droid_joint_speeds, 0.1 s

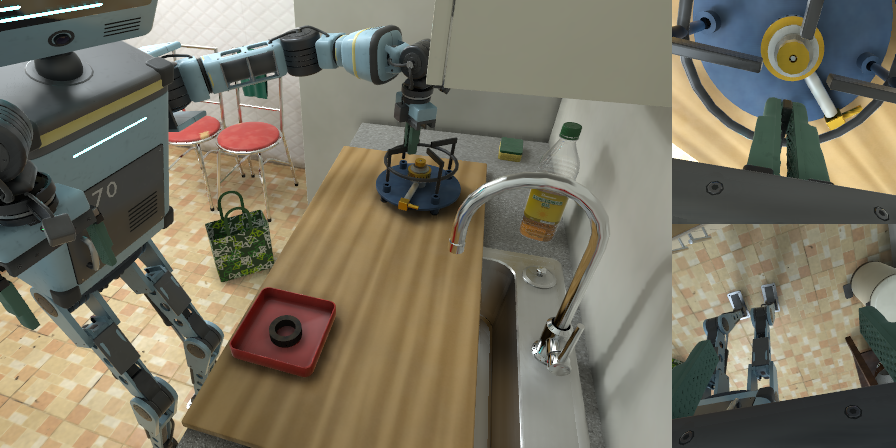R joints 5 133 31 127 132 -76 48, 334 -274 266, 0 0 -100, 0 -100 0, 110. L joints 119 46 -97 60 -84 96 -123, 586 432 170, -2 0 -100, 70 -72 -1, 7. Torso joints 473. Base. Camera 819 -488 669, -34 71 -62, 91 41 -2

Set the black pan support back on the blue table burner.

[0.00, 0.00, 0.00, 0.00, 0.00, 0.00, 0.00, 0.00, 0.00, 0.00, 0.00, 0.00, 0.00, 0.00, 0.00, 1.00, 0.000, 0.000, 0.000, 0.00]
